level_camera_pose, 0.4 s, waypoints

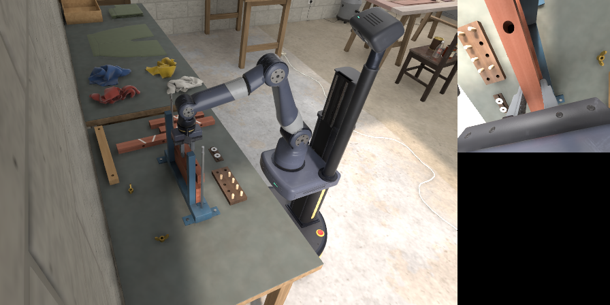R -109 845 932, 0 100 1, -91 0 -42, 28. Base. Camera 1789, 5 67 75, 100 -7 0
R473711483500600501409500458028 B500500500

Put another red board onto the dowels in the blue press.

R472712482500600500409500458000
